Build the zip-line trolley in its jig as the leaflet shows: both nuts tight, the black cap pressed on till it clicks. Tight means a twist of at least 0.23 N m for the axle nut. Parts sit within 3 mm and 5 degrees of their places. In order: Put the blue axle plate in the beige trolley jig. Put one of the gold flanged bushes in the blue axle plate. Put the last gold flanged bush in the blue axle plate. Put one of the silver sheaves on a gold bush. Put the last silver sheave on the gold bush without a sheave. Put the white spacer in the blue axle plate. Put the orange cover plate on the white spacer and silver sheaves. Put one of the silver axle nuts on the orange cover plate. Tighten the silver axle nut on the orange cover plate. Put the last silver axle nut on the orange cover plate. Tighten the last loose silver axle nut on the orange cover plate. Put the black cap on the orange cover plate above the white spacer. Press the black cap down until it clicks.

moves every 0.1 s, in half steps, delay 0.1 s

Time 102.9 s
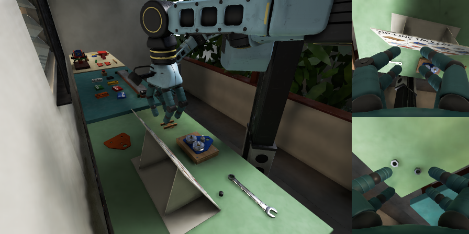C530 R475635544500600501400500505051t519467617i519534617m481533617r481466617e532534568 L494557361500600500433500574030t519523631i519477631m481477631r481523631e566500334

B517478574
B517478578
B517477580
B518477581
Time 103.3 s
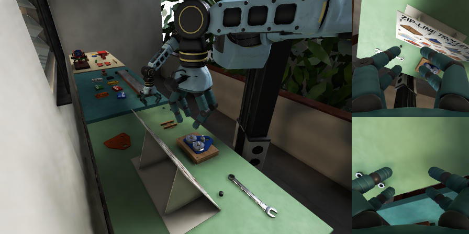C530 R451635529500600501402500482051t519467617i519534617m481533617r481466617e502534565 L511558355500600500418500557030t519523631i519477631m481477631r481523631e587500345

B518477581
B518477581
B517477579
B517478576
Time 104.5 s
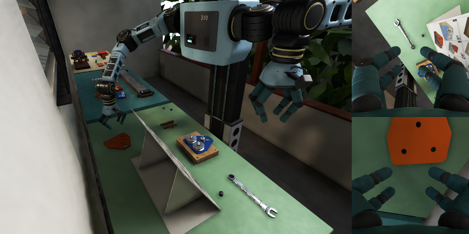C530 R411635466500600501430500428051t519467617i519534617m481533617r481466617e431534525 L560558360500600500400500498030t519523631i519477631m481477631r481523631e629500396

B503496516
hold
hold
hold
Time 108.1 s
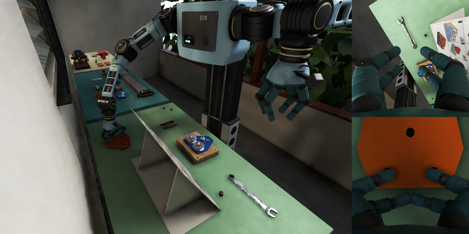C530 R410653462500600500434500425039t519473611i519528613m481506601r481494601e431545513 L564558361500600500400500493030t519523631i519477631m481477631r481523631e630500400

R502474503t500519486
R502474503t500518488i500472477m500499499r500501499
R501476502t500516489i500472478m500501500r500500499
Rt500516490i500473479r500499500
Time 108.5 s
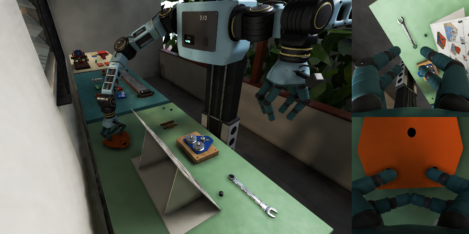C530 R410650463499600500434500425039t519474610i519529613m481506601r481493601e430543515 L565557361500600500400500493030t519523631i519477631m481477631r481523631e631500400

Rt500515490i500474480
R499496503m500501500
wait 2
R501498502t500516490i500473479m500499500
R504488502499496498500
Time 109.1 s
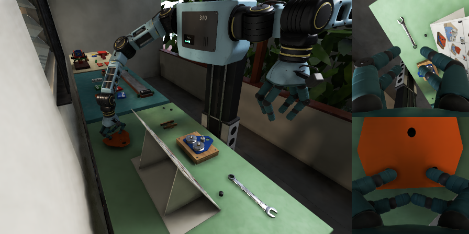C530 R410648463500600500434500425039t519474610i519529613m481508601r481492601e429542516 L564558361500600500400500493030t519523631i519477631m481477631r481523631e631500400

R507472503498490497500
R522452508497482495500
R542436513497474495500
R568432521496466493500
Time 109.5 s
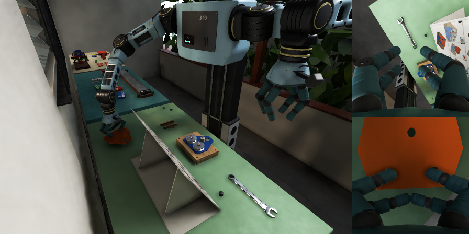C530 R412643463501600499439500421039t519474610i519529613m481507601r481492601e428539518 L564558361500600500400500493030t519523631i519477631m481477631r481523631e631500400

R591436527496460493500
R608448531497456492500
R617460534497456492500
R622468531497456492500
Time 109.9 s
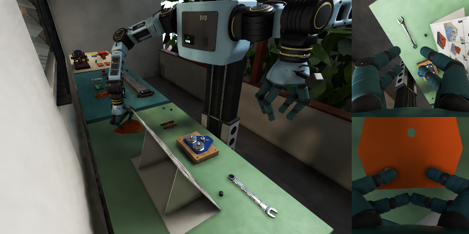C530 R427633467504600498459500409039t519474610i519529613m481507601r481492601e427533528 L565557361500600500400500493030t519523631i519477631m481477631r481523631e630500400

R623474528499456491500
R626478521499456491500
R627482516500456493500t500515491i500473478e500504488
R629484508500456493500
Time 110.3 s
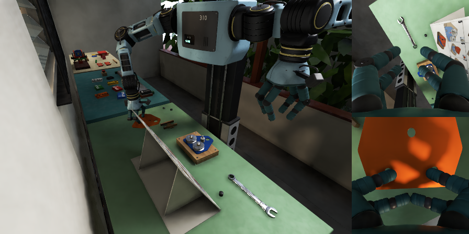C530 R447629471508600498484500401039t519474610i519529613m481507601r481492601e427531533 L564558361500600500400500493030t519523631i519477631m481477631r481523631e630500400

R629488498500456493500
R628492489502456492500
R627496483502456492500
R625498477502456492500
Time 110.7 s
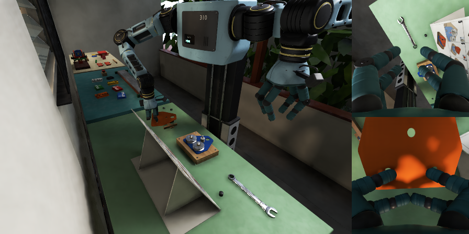C530 R469627470512599501510500400039t519474610i519529613m481507601r481492601e427534527 L564558361500600500400500493030t519523631i519477631m481477631r481523631e630500400

R625500472500456493500i500473477r500501499
R619502471500458493500
R611502474502460492500
R593500478502466492500
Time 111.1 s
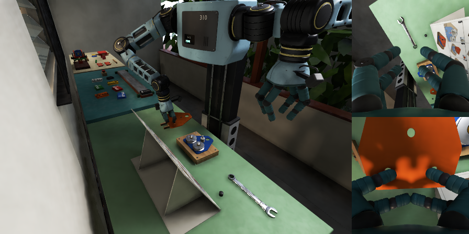C530 R490628464515599506534500406039t519474611i519529613m481507601r481493601e430542512 L565558361500600500400500493030t519523631i519477631m481477631r481523631e630500400

R570500483502474492500t500516491i500472476m500499499
R547500491501484494500
R524500497t500517490i500472475m500498499r500502499
Rt500518489i500471474m500498498r500502498
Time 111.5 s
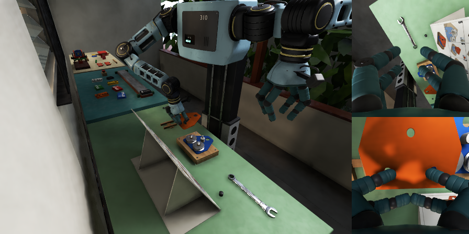C530 R501628461517598510548500412039t519473611i519529613m481507601r481493601e435546500 L565558361500600500400500493030t519523631i519477631m481477631r481523631e630500400

Rt500519488i500471473m500497498r500503498
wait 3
R499498503
hold
R498498504
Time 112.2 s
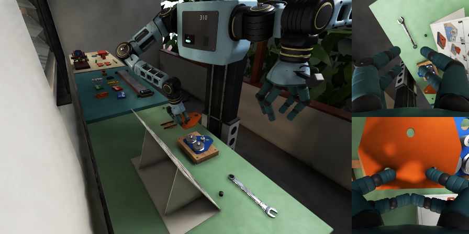C530 R502628461517598509548500412039t519473611i519529613m481506601r481494601e435547499 L565558361500600500400500493030t519523631i519477631m481477631r481523631e630500400

hold
hold
R499498503
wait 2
R511502484
R521504463
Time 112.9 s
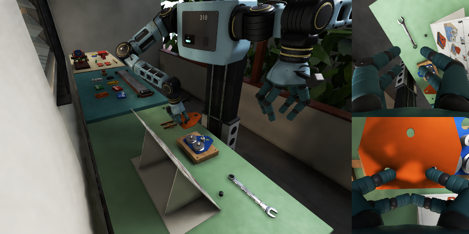C530 R501628461517598509548500412039t519473611i519529613m481506601r481494601e435547499 L565558361500600500400500493030t519523631i519477631m481477631r481523631e630500400

R535508437
R545510419t500518489i500472474m500499499r500501499
R550512408
R550510408499500498500
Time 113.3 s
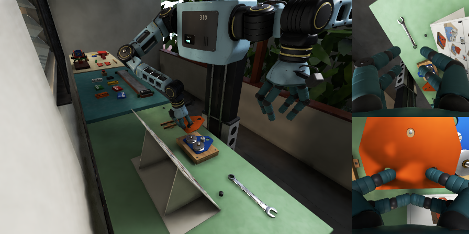C530 R506629452517598510548501412039t519473611i519528613m481506601r481494601e440549491 L565558361500600500400500493030t519523631i519477631m481477631r481523631e630500400

R541508424
R533506443t500519488i500471473m500498499r500502499
R519502466
hold
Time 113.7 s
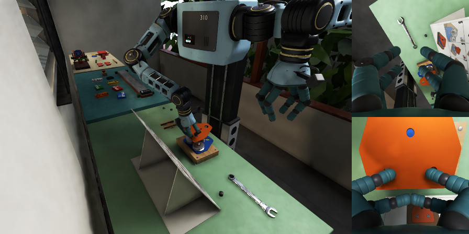C530 R513631438518598511548501412039t519473611i519528612m481506601r481493601e450551480 L565558361500600500400500493030t519523631i519477631m481477631r481523631e630500400

hold
hold
hold
R501498502493500507500
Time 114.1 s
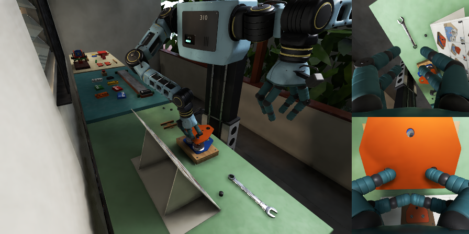C530 R514632436518598510548500412039t519473611i519528613m481506601r481494601e451551479 L565558361500600500400500493030t519523631i519477631m481477631r481523631e630500400

R503498501487500513500
R504498502489500512500
R504498502493500507500
hold
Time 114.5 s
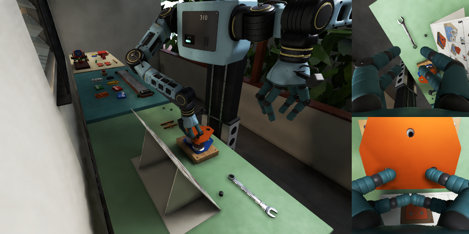C530 R515632435512599505548498412039t519473611i519528612m481506601r481494601e452551478 L565558361500600500400500493030t519523631i519477631m481477631r481523631e630500400

R499498503
hold
hold
R499500503
R499506503
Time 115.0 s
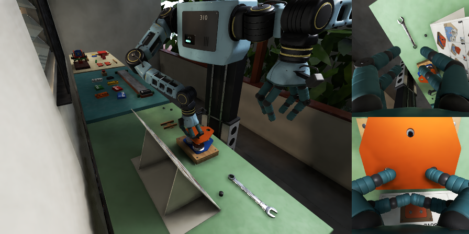C530 R515632435511599504548498413039t519473611i519528612m481506601r481494601e452551478 L565558361500600500400500493030t519523631i519477631m481477631r481523631e630500400

R500510504502500499500
R500512504
R499512503
R501512502
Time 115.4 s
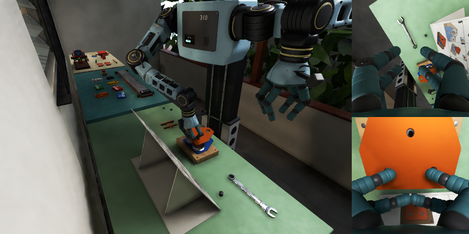C530 R515633435511599504548498412039t519473611i519528612m481506601r481494601e452552478 L565558361500600500400500493030t519523631i519477631m481477631r481523631e630500400

R501514502
R499514503
R499512503499500498500
R499512503
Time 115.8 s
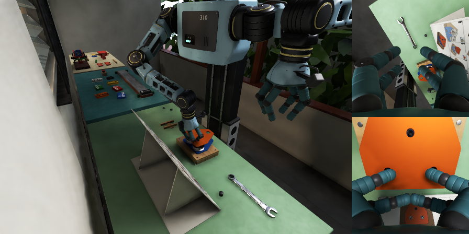C530 R515636435511599504548498412039t519473611i519528612m481506601r481494601e453552478 L565558361500600500400500493030t519523631i519477631m481477631r481523631e630500400

R499510503
hold
R499498503
hold
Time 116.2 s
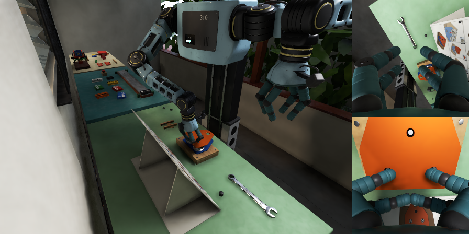C530 R515637435512599504548498412039t519473611i519528612m481506601r481494601e454553478 L565558361500600500400500493030t519523631i519477631m481477631r481523631e630500400

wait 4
Rt500517490i500473477
Rt500508496i500485491m500499499r500501499
R499492503498500504500t500499500i500501500m500501500r500499500
R500486504497500509500t500498501i500504503m500503500r500497500
R500476504494500513500t500495505i500508506m500504501r500496501
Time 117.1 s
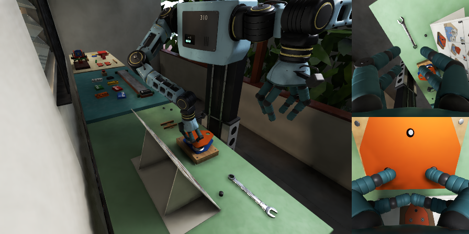C530 R515637435511599504548498413040t519473612i519529613m481507601r481493601e454553478 L565558361500600500400500493030t519523631i519477631m481477631r481523631e630500400

R502468503494500516500t500489510i500513514m500516508r500484508
R502466503495500515500t500493506i500508507m500521514r500479514
R502468503496500512500t500499500i500499499m500520513r500480513
R501478502i500495494m500514508r500486508
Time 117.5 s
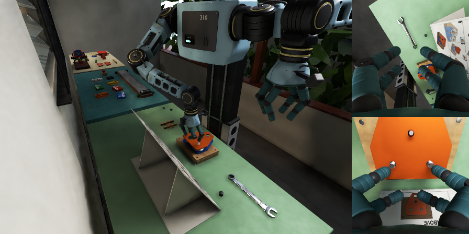C530 R515632435502600501548499413059t519464619i519539623m481522611r481478611e454551476 L565558361500600500400500493030t519523631i519477631m481477631r481523631e630500400

Rm500508504r500492504
Ri500498497
hold
hold
R492484510500508500500t500510492i500490492m500490492r500510492
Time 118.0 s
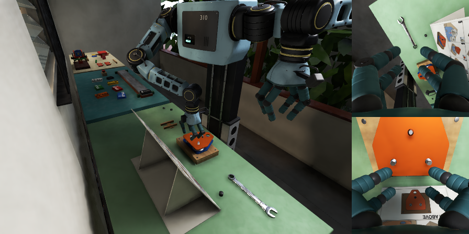C530 R515630435500600500548500413051t519467617i519534617m481533617r481467617e454550475 L565558361500600500400500493030t519523631i519477631m481477631r481523631e630500400

R482468521500516500500i500489492
R459460543500528500500t500510494r500509493
R435464566500538500500t500510498i500491497m500492497r500508497
R410474586500550500500t500505500i500492499e417486594
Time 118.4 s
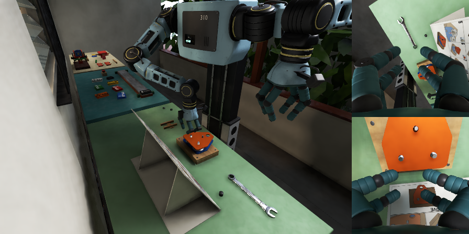C530 R511625439500600500539500408030t519477609i519524610m481523609r481477609e450548477 L565558361500600500400500493030t519523631i519477631m481477631r481523631e630500400

R396482600500556500500t500505500i500495500m500495500r500505500e415484619
R388490610503560501500t500501500i500499500m500499500r500501500
R384494612503562501500t500505498i500495497m500494497r500506497
R383498613503562501500t500501500i500499500m500499500r500501500
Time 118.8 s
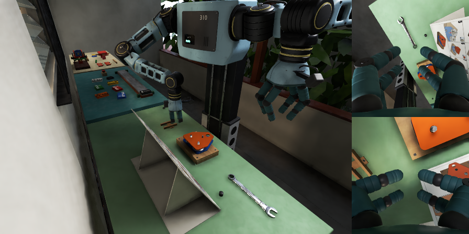C530 R493622456500600499508499400019t519483609i519518609m481518609r481482609e436545496 L564558361500600500400500493030t519523631i519477631m481477631r481523631e630500400

R383500613501562502500t500504498i500493497m500494497r500506497
R384504615501562502500t500499501i500500501m500500501r500500501
R386510614501562502500
R384516612500562500500
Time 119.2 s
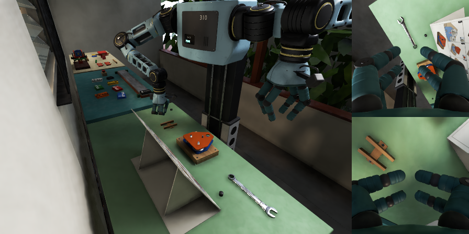C530 R474622475500600500472500404013t519485608i519514608m481515607r481485608e428537524 L565558361500600500400500493030t519523631i519477631m481477631r481523631e630500400

R386520611500562500500m500501501r500499501
R386526611501562502500
R386530611501560502500
R385534610501560502500
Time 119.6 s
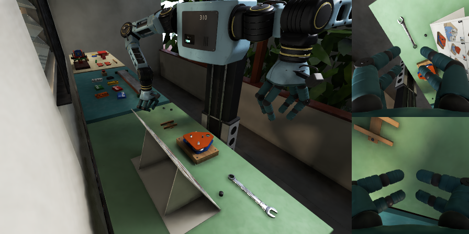C530 R454626493500600500439500421015t519484609i519516609m481516609r481484609e432527549 L565557361500600500400500493030t519523631i519477631m481477631r481523631e630500400

R387536609501560502500
R388536607501560502500
R392534605500560500500
R400530595500554500500
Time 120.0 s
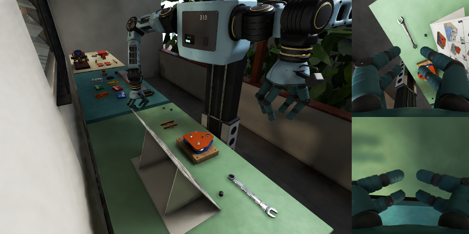C530 R435632512500600500415500447015t519484609i519516609m481516609r481484609e439520561 L565557361500600500400500493030t519523631i519477631m481477631r481523631e630500400

R413526582501546502500
R433520562499536503500
R451514546499526503500
R472508527
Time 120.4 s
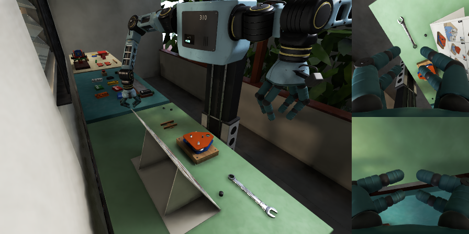C530 R421637525501600500404500471015t519484609i519516609m481516609r481484609e441518564 L564557361500600500400500493030t519523631i519477631m481477631r481523631e630500400

R488504515501508502500
R498500504
hold
hold
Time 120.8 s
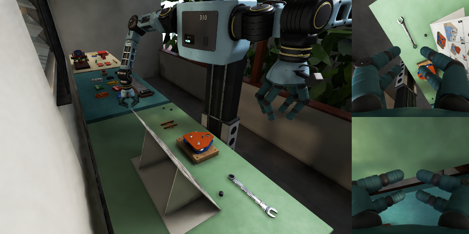C530 R419637528500600500403500476015t519484609i519516609m481516609r481484609e441518564 L564557361500600500400500493030t519523631i519477631m481477631r481523631e630500400

hold
hold
R503500501
R504500500
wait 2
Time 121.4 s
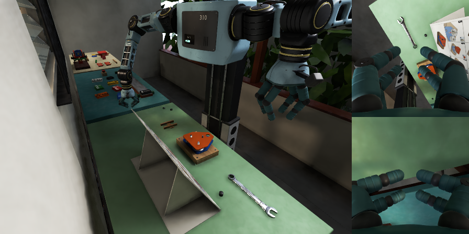C530 R419637528500600500403500476015t519484609i519516609m481516609r481484609e441518564 L564557361500600500400500493030t519523631i519477631m481477631r481523631e630500400

hold
B499501499
B493505494
B482512485
B470520474
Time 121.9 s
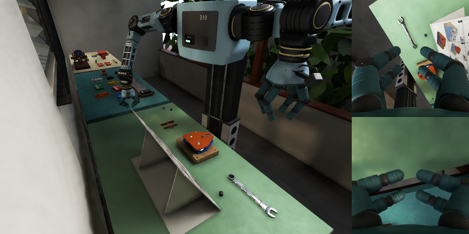C530 R420638528500600500403500477015t519484609i519516609m481516609r481484609e443518564 L564557361500600500400500494030t519523631i519477631m481477631r481523631e631500400

B461527466
B455531461
B453532459
R500500496 B456530462
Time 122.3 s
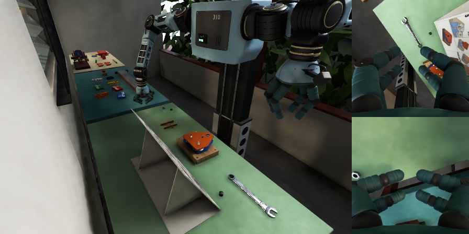C530 R445637542500600500401500486015t519484609i519516609m481516609r481484609e470518576 L572557362500600500400500504030t519523631i519477631m481477631r481523631e642500395

B463525468
B473518476
B485510486
hold
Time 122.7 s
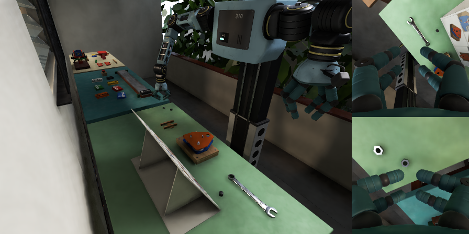C530 R472637553499600500400499496015t519484609i519516609m481516609r481484609e499519585 L581558361499600500401499513030t519523631i519477631m481477631r481523631e652500386

hold
hold
hold
hold
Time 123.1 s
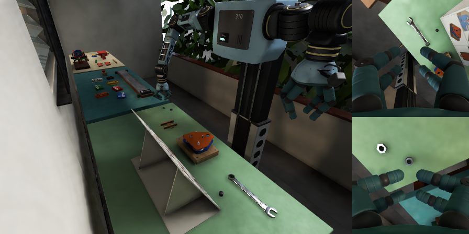C530 R472638554500600500400500497015t519484609i519516609m481516609r481484609e501519585 L579557361500600500401500514030t519523631i519477631m481477631r481523631e652500386

hold
R502512503500480500500
R497530507500460500500
R497548509500450500500
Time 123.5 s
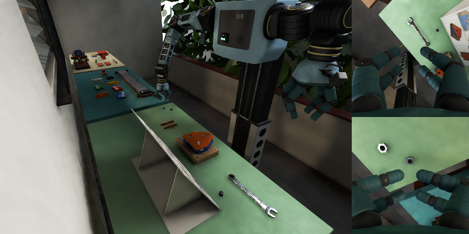C530 R473638554500600500400500494015t519484609i519516609m481516609r481484609e501519585 L580557361500600500401500514030t519523631i519477631m481477631r481523631e653500386

R497558509500454500500
R500558507500468500500
R502552503
R504542502
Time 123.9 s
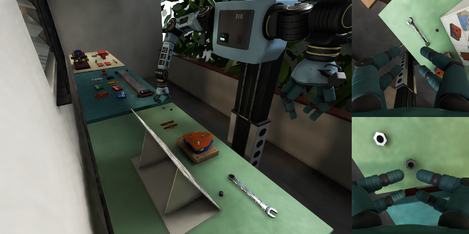C530 R472647556500600500405500468015t519484609i519516609m481516609r481484609e497524581 L580557361500600500401500514030t519523631i519477631m481477631r481523631e653500386

R502530499
R501518502
R500508500
hold
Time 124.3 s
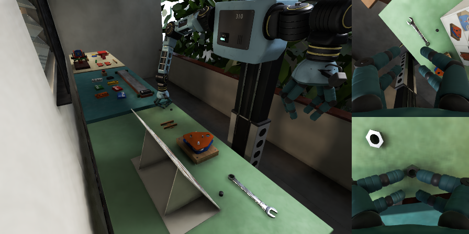C530 R472653556500600500406500466015t519484609i519516609m481516609r481484609e495528577 L580557361500600500401500514030t519523631i519477631m481477631r481523631e653500386

hold
hold
R498500501
R496500500
hold
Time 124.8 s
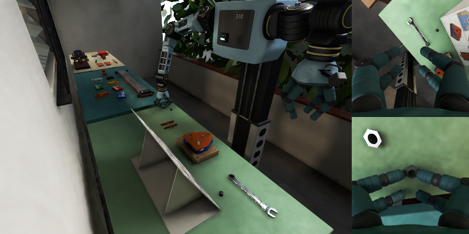C530 R472654556500600500406500466015t519484609i519516609m481516609r481484609e494529577 L580557361500600500401500514030t519523631i519477631m481477631r481523631e652500386

hold
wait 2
Rt500505500i500495500m500495500r500505500
hold
Rt500505500
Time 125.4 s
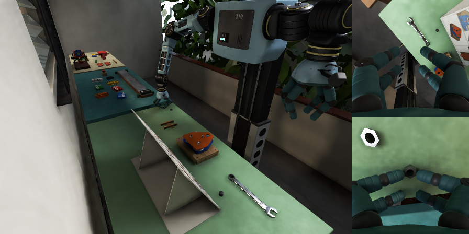C530 R471654556500600500406500466014t519485609i519515609m481515609r481485609e494529577 L580557361500600500401500514030t519523631i519477631m481477631r481523631e652500386

Rt500505500i500495500m500495500r500505500
Rt500499500i500500501m500495500r500505500
Rt500499500
Ri500500499m500495500r500505500
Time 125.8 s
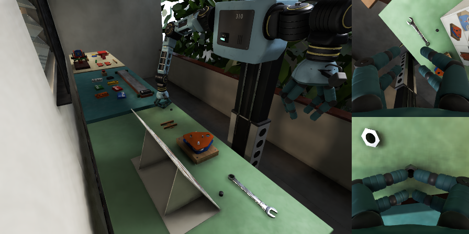C530 R471653556500600500406500466007t519489610i519512610m481509609r481491609e494529577 L580557361500600500401500514030t519523631i519477631m481477631r481523631e652500386

Rt500502499i500498498m500499499r500501499
Rt500504498i500495497m500498497r500502497
Rt500506497i500493496m500496496r500504496
Rr500505496
Rm500496497r500504497
R500496500i500492495
R500488500
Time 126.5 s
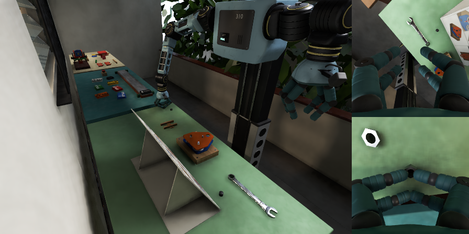C530 R471653556500600500406500466007t519489609i519512609m481506607r481494607e494529577 L580557361500600500401500514030t519523631i519477631m481477631r481523631e652500386

R500474500
R502458499
R509444487500494500500
R517432468500484500500
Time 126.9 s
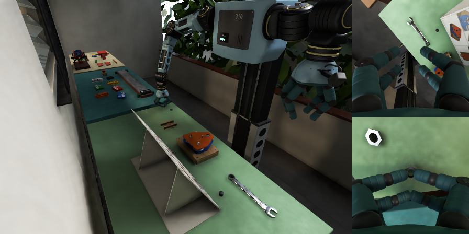C530 R471650556500600500406500466007t519489609i519512610m481506607r481494607e495526579 L580557361500600500401500514030t519523631i519477631m481477631r481523631e652500386

R528428437500472500500
R540434403500464500500
R548444379500458500500
R553456364500456500500
